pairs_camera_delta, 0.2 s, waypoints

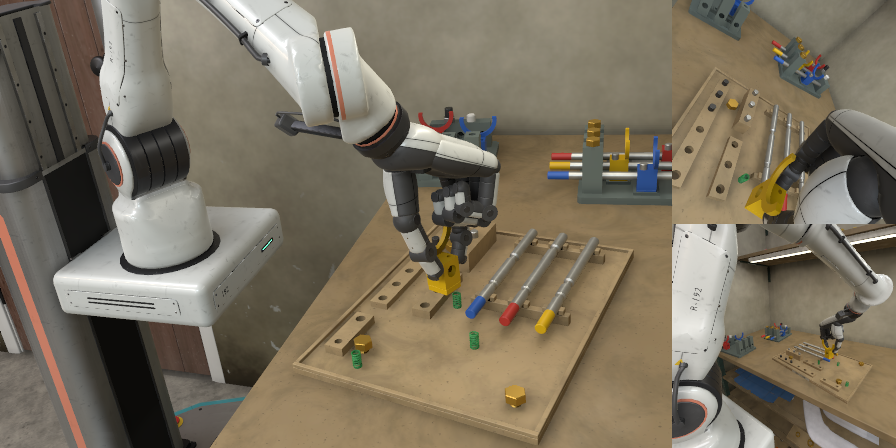R 135 40 881, 22 92 33, 74 -37 55, 11, tips 21 45 176, 22 89 178, 9 64 89, -14 60 80, -31 59 72. Base. Camera 541, -13 -90 -42

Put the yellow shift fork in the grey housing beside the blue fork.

position x=-3 y=-40 z=-11 rotation rx=+0.2 ry=-0.4 rz=+0.1 grip=-11 thumb thumb_x=+1 thumb_y=+15 thumb_z=-4 index index_x=+2 index_y=-16 index_z=-5 middle middle_x=+0 middle_y=+0 middle_z=+0 ring ring_x=+0 ring_y=+0 ring_z=+0 little little_x=+1 little_y=+0 little_z=+0 | base forward=+0 left=+0 turn_left=+0.0
